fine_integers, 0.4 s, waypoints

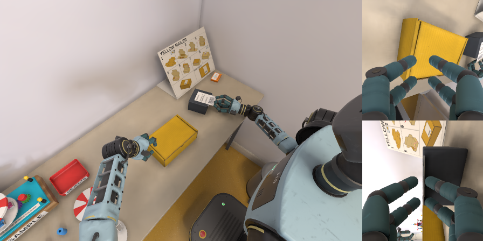R 505 -360 855, 94 34 0, 0 -1 -100, 9, tips 19 -14 129, 19 12 129, -19 11 129, -19 -11 129. L 536 115 930, 12 -56 -82, 18 -80 58, 17, tips 19 17 131, 19 -17 131, -19 -17 131, -19 17 131. Base. Camera 214 301 1595, 38 -46 -80, -75 -67 3
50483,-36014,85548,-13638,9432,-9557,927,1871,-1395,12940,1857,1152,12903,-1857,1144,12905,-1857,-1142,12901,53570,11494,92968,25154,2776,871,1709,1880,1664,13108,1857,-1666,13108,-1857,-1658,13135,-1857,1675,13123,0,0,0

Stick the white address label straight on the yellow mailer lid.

51064,-35764,85548,-13645,9454,-9559,1561,1871,-1627,13116,1857,1588,13119,-1857,1581,13121,-1857,-1605,13116,53548,11487,92987,25199,2898,812,1765,1879,1686,13115,1857,-1693,13137,-1857,-1629,13151,-1857,1705,13158,53,2,0
